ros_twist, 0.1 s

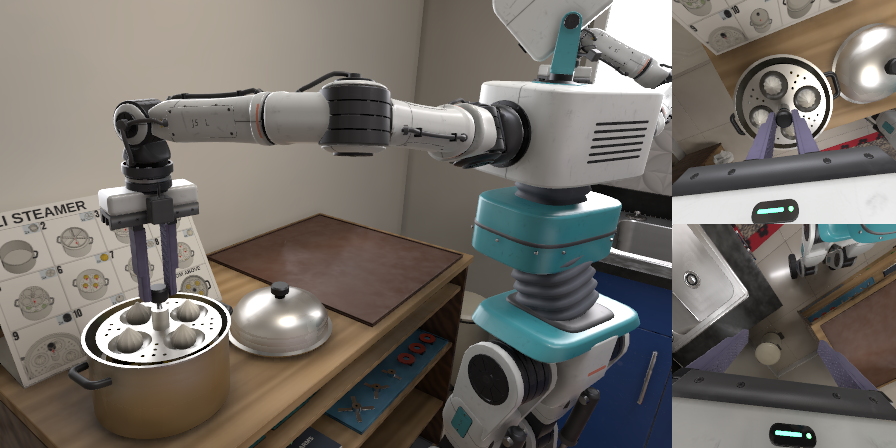R 300 -350 396, 0 0 -100, 34 94 0, 128. L 192 738 199, 0 0 -100, 17 -99 0, 29. Base. Camera -519 868 558, 80 -51 -33, -52 -85 5

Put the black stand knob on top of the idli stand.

right_twist: {linear: {x: 0.000, y: 0.000, z: 0.000}, angular: {x: 0.00, y: 0.00, z: 0.00}}
right_gripper: {position: 0.128}
left_twist: {linear: {x: 0.000, y: -0.001, z: -0.034}, angular: {x: 0.00, y: 0.00, z: 0.00}}
left_gripper: {position: 0.000}
cmd_vel: {linear: {x: 0.000, y: 0.000}, angular: {z: 0.00}}
